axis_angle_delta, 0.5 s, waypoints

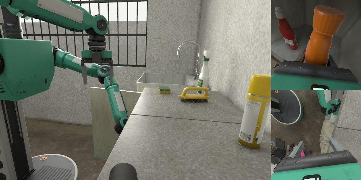R 574 -160 1020, -1 0 -100, 95 31 -1, 90. L 805 52 650, 81 31 -49, 36 -93 0, 61. Camera 831 -759 1155, -17 95 -26, 98 18 1

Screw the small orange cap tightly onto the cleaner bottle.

right position: 0.0 0.0 0.0
left position: 3.7 1.5 -1.6; rotation: 0.28 0.24 0.93 0.4; gripper: 5.1
